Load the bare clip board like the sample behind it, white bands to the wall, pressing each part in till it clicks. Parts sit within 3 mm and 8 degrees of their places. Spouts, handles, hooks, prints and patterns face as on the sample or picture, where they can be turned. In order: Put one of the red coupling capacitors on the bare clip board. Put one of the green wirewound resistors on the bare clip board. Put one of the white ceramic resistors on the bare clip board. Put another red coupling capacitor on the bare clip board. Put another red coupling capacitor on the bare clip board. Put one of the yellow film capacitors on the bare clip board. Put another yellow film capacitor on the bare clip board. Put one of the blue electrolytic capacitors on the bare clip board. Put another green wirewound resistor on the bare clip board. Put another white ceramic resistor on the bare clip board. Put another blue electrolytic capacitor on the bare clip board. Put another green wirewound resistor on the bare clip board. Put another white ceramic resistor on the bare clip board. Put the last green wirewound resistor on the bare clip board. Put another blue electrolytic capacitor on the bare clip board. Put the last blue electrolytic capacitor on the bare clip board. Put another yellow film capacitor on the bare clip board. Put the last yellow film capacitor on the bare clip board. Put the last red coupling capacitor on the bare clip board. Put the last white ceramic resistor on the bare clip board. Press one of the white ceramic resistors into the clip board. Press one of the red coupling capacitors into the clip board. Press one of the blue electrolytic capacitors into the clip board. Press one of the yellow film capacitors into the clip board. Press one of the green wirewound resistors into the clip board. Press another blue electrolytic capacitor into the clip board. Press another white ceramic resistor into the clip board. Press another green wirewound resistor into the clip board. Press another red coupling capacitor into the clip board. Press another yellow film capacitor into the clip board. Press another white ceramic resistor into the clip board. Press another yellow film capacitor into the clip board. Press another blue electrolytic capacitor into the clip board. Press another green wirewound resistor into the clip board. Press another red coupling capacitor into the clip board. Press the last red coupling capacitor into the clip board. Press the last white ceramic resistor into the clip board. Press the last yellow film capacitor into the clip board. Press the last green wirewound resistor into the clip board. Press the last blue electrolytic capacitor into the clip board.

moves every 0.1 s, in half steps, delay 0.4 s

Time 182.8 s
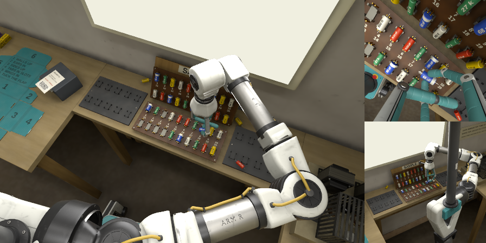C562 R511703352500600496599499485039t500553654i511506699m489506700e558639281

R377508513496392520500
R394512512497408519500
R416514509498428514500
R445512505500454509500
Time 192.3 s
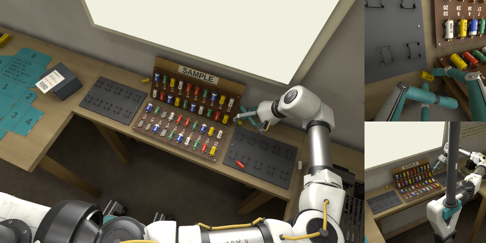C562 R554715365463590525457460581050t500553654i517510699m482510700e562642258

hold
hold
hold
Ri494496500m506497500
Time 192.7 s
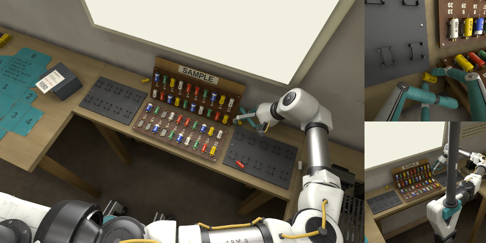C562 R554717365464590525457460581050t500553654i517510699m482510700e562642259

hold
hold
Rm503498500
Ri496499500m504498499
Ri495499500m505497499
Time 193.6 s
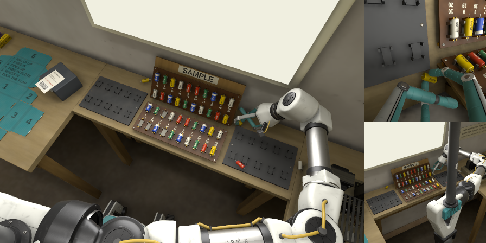C562 R554717365464590525457460581042t500553654i513507700m488507700e562642259

hold
hold
hold
R497490499
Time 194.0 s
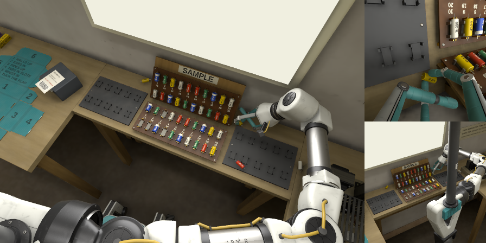C562 R554717365464590525457460581041t500553654i512506700m488506700e562642259

R497484497
R499474494
R499470487
R497468469
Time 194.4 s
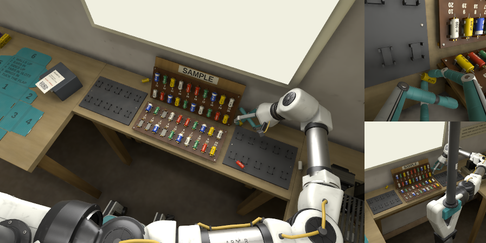C562 R554717365464590525457460581040t500553654i511506699m488505699e562642259

R490470443
R476466412499496498500
R457462388501490497500
R428456383503474492500
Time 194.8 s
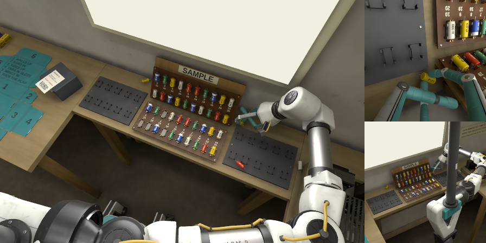C562 R554714364464590525457460581040t500553654i511506699m487505699e562642258

R402456393506458484500
R379460420508438479500
R366466450508422474500
R365476482508410474500
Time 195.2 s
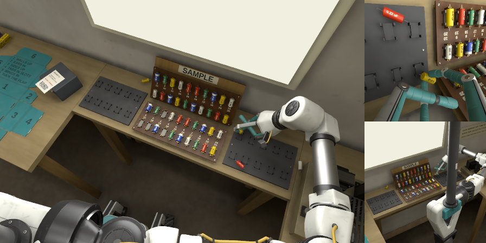C562 R550709350464590525454460579040t500553654i511506699m487505699e562639246

R370482503508406474500
R379488519507404477500e511502603
R383490528504402480500
R388492535503402483500
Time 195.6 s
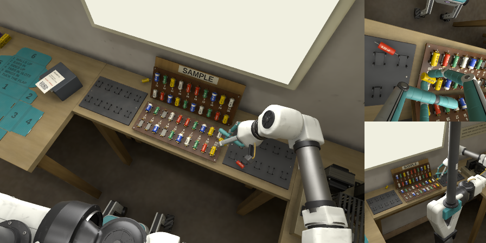C562 R532704337468593518426464557040t500553654i511506699m487505699e561637235

R393496539502402486500
R397500544501402488500
R399502548500400491500
R402504550498400495500e460500651
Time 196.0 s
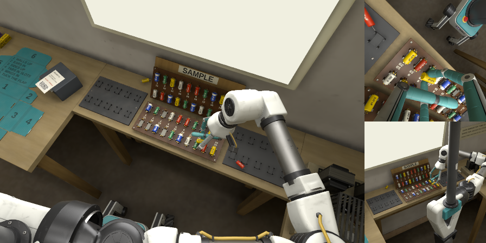C562 R513702340474596505404474509040t500553654i511506699m487505699e562638250

R402508550497402497500
R409510552496404500500
R415516549495410502500
R429520543495424502500
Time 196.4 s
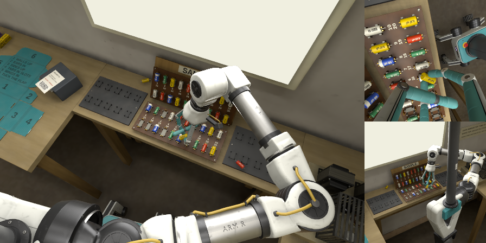C562 R497703346481598493412480456040t500553654i511507699m487505699e560638274

R445524533495440504500
R463518521497464503500
hold
R492502501500494500500
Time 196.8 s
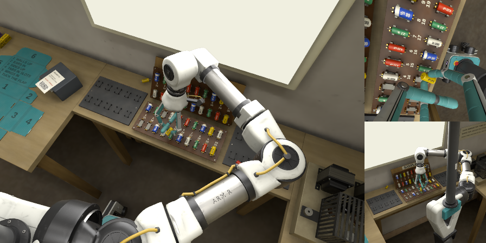C562 R484705354488598482446478419040t500553654i511507699m487505699e551639297

hold
hold
R497504499502494499500
R497510499500490500500
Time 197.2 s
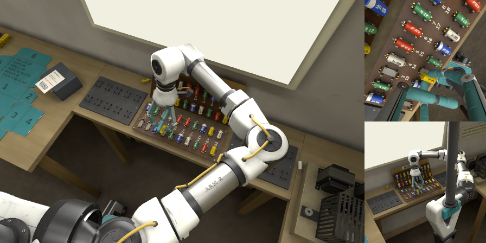C562 R478708357490597477464475410040t500553654i511507699m487505699e545640308

R497516499500490500500
R497518499
R497516499
R497512499
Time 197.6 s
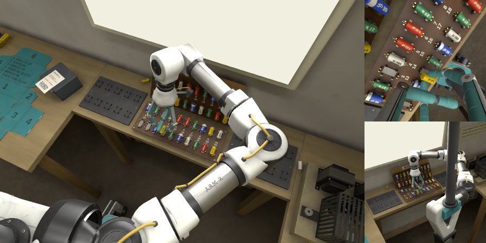C562 R478708357491597477466476409040t500553654i511507699m487505699e545641308

hold
hold
hold
hold
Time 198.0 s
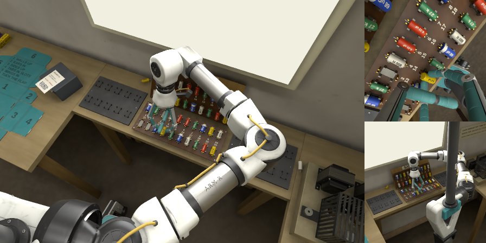C562 R478711357492597477469475408040t500553654i511507699m487505699e544642308

Ri507504500m495503500
Ri513507500m491505500
Ri512507499m488507500
Ri504502500m497503500
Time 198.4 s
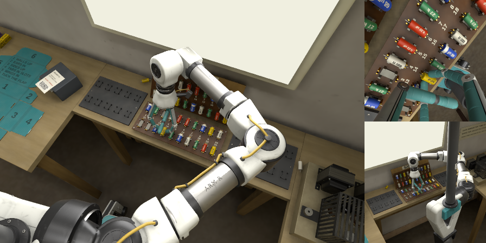C562 R478712357492597477469475408040t500553654i511507699m487505699e544642308

Ri497498501m503500501
Ri495497501m507497501
Rm504498501
Ri498498500m501500500
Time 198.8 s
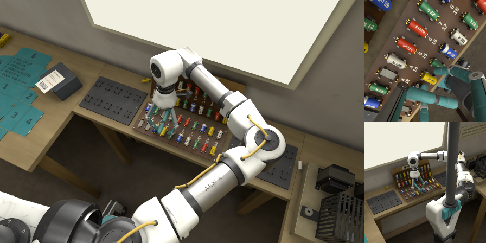C562 R478712357492597477469475408055t500553654i522513699m480509699e544642308

hold
hold
R498488496m499501500
R497478499
R489462509504506494500
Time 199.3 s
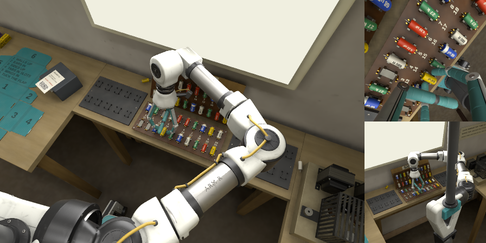C562 R478712357492597477469475408049t500553654i518510699m484509700e544642308

R477454521508516488500
R459454545517532479500e469460543
R443458565525546472500
R435468584532556468500
R431476596535562467500
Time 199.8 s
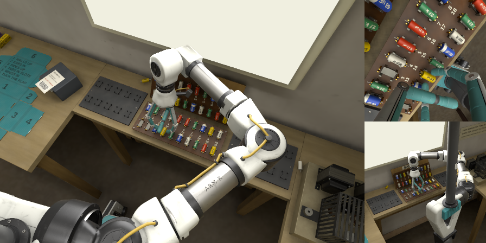C562 R478710357492597477468476408049t500553654i518510699m483510700e544641309

R432486607539564469500
R433494615542566472500
R437502624546564475500
R441508634549564478500
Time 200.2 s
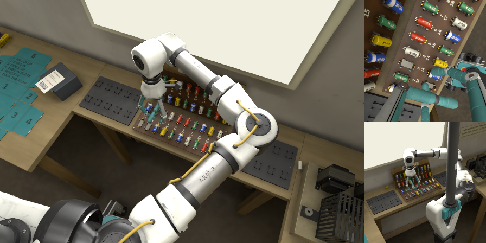C562 R473704365500599487451488414049t500553654i518510699m483510700e537634318

R448518639551560482500
R459528639548554485500
R474534619539540489500
R489534593528526494500
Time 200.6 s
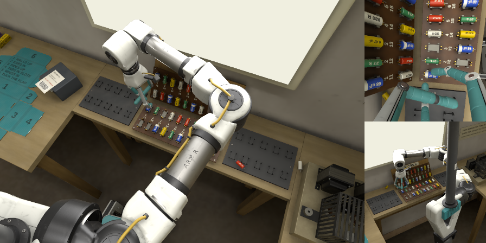C562 R462702387517598507422518441049t500553654i517510699m483510700e522629331

R497526558516514497500
hold
hold
hold
